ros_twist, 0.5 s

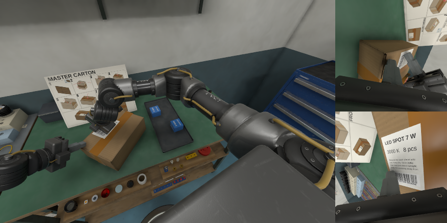R 600 80 120, 49 38 -79, -62 -49 -62, 0. L 538 152 118, 49 -62 -61, 38 -48 79, 0. Base. Head -29 45. Camera 119 -40 596, 61 -34 -71, -49 -87 0

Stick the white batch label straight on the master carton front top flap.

right_twist: {linear: {x: -0.096, y: -0.059, z: -0.002}, angular: {x: 0.00, y: 0.00, z: 0.00}}
right_gripper: {position: 0.000}
left_twist: {linear: {x: 0.000, y: 0.000, z: 0.000}, angular: {x: 0.00, y: 0.00, z: 0.00}}
left_gripper: {position: 0.000}
cmd_vel: {linear: {x: 0.000, y: 0.000}, angular: {z: 0.002}}
head: {pan: 0.00, tilt: 0.00}
